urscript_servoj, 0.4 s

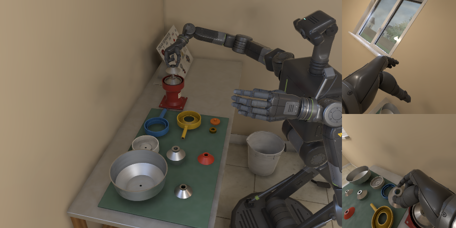R joints 73 76 -55 64 125 -69 3, 509 -487 300, 5 73 -68, 100 -7 0, 15, tips 15 25 124, 15 67 125, 6 43 68, -10 41 60, -21 40 54. L joints 51 64 12 126 64 -65 95, 415 308 601, 66 -75 -10, -72 -59 -36, 96, tips 15 12 123, 21 -106 124, 4 -106 125, -13 -107 122, -28 -104 102. Torso joints 300. Base. Camera 718 999 1064, -10 -80 -59, -99 15 -3
servoj([1.2697, 1.3301, -0.9513, 1.1226, 2.1859, -1.2109, 0.0468]) # right
rq_move(215) # right
set_thumb([0.015, 0.025, 0.124]) # right
set_index([0.015, 0.067, 0.125]) # right
set_middle([0.006, 0.043, 0.068]) # right
set_ring([-0.010, 0.041, 0.060]) # right
set_little([-0.021, 0.040, 0.054]) # right
servoj([0.8952, 1.1090, 0.2078, 2.1972, 1.1235, -1.1285, 1.6497]) # left
rq_move(0) # left
set_thumb([0.015, 0.012, 0.123]) # left
set_index([0.021, -0.106, 0.124]) # left
set_middle([0.004, -0.106, 0.125]) # left
set_ring([-0.013, -0.107, 0.122]) # left
set_little([-0.028, -0.104, 0.102]) # left
set_torso([0.300])
set_base([0.000, 0.000, 0.0000])

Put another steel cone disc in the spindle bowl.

servoj([1.2160, 1.3348, -0.9154, 0.8906, 2.2085, -1.2432, -0.0883]) # right
rq_move(254) # right
set_thumb([0.015, 0.029, 0.123]) # right
set_index([0.015, 0.062, 0.124]) # right
set_middle([0.006, 0.044, 0.067]) # right
set_little([-0.022, 0.040, 0.054]) # right
